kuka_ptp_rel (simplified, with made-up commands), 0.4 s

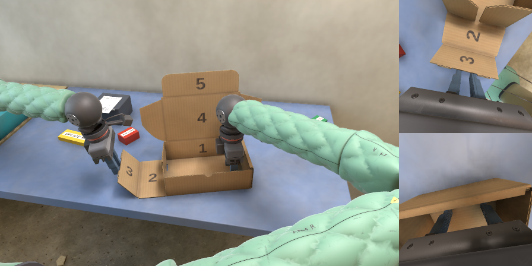R joints 111 59 -114 117 97 -80 -59, 680 -303 815, 0 0 -100, -91 -42 0, 65. L joints 91 36 -84 132 86 -87 32, 547 3 863, 15 -15 -98, -90 -43 -7, 20. Torso joints 464. Camera -32 -470 1466, 77 28 -57, 32 -95 -3

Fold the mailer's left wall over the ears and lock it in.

R: PTP_REL {A1 0.42, A2 0.07, A3 0.20, A4 0.06, A5 0.40, A6 -0.41, A7 -0.05}
R: GRIP(65.0)
L: PTP_REL {A1 -3.01, A2 -0.82, A3 0.04, A4 -1.57, A5 -3.34, A6 5.21, A7 2.27}
L: GRIP(64.6)
SET_torso({t1 -5.7})
